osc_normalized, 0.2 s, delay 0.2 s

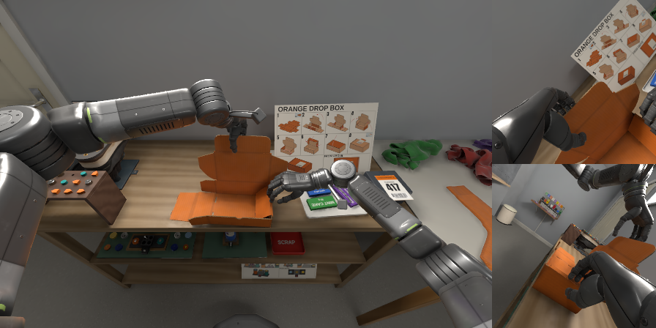R 473 -104 878, 2 50 -87, 2 87 50, 18, tips 15 31 124, 22 62 126, 3 66 126, -13 62 122, -29 64 110. L 571 25 1048, 9 -3 -100, -95 29 -10, 50, tips 15 -14 124, 21 -79 125, 4 -79 126, -13 -80 122, -28 -82 109. Base. Head 0 42. Camera 88 -1 1410, 73 0 -69, 0 -100 0

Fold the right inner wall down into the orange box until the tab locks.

[-0.004, 0.009, -0.040, -0.183, 0.005, 0.000, 0.37, 0.000, 0.000, 0.000, 0.000, 0.000, 0.000, 0.000, 0.006, -0.001, 0.000, 0.000, 0.000, 0.003, 0.008, -0.005, -0.048, -0.004, 0.003, -0.003, -0.004, 0.017, -0.04, 0.000, 0.000, 0.000, 0.000, 0.000, 0.000, 0.000, 0.000, 0.000, 0.000, 0.000, 0.000, 0.000, 0.000, 0.000, 0.000, 0.000, 0.000, 0.000, 0.000]
